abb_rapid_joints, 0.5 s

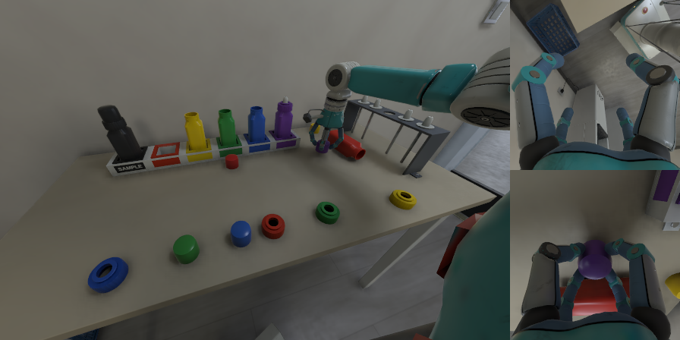R joints 20 52 -10 71 52 -88 61, 434 -557 44, 2 -1 -100, 44 -90 2, 37, tips 0 -25 122, 25 0 122, 0 25 123, -26 0 122. L joints 94 89 -84 128 -74 83 -34, 349 327 326, -1 1 -100, 0 -100 -1, 100, tips 0 57 123, 57 0 123, 0 -57 123, -57 0 123. Torso joints 497. Base. Head -36 38. Camera 146 -51 343, 64 -46 -62, -59 -81 0
T_ROB_R: MoveAbsJ [19.9,51.8,-10.3,71.1,52.4,-87.7,61.4], vmax, fine, tool0;
T_ROB_R: g_MoveTo 37.2;
T_ROB_R: Set_thumb [0.0,-25.2,122.2];
T_ROB_R: Set_index [25.0,0.0,122.3];
T_ROB_R: Set_middle [0.0,25.5,122.5];
T_ROB_R: Set_ring [-25.6,0.0,122.3];
T_ROB_L: MoveAbsJ [94.4,89.2,-84.5,127.6,-73.8,82.8,-33.9], vmax, fine, tool0;
T_ROB_L: g_MoveTo 100.1;
T_ROB_L: Set_thumb [0.0,56.7,123.1];
T_ROB_L: Set_index [56.8,0.0,123.2];
T_ROB_L: Set_middle [0.0,-56.7,123.2];
T_ROB_L: Set_ring [-56.7,0.0,123.2];
Set_torso [497.0];
Set_base [0.0,0.0,0.0];
Set_head [-35.9,38.0];

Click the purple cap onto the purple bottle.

T_ROB_R: MoveAbsJ [29.4,58.2,-9.4,77.1,58.7,-101.9,55.4], vmax, fine, tool0;
T_ROB_R: g_MoveTo 22.2;
T_ROB_R: Set_thumb [0.0,0.5,107.4];
T_ROB_R: Set_index [-11.0,0.0,99.3];
T_ROB_R: Set_middle [0.0,-11.4,98.6];
T_ROB_R: Set_ring [10.0,0.0,99.4];
T_ROB_L: MoveAbsJ [94.4,89.2,-84.5,127.5,-73.8,82.8,-34.0], vmax, fine, tool0;
T_ROB_L: g_MoveTo 100.4;
T_ROB_L: Set_thumb [0.0,56.9,123.1];
T_ROB_L: Set_index [57.1,0.0,122.6];
T_ROB_L: Set_middle [0.0,-57.1,122.6];
T_ROB_L: Set_ring [-57.1,0.0,122.6];
Set_head [-35.9,37.9];
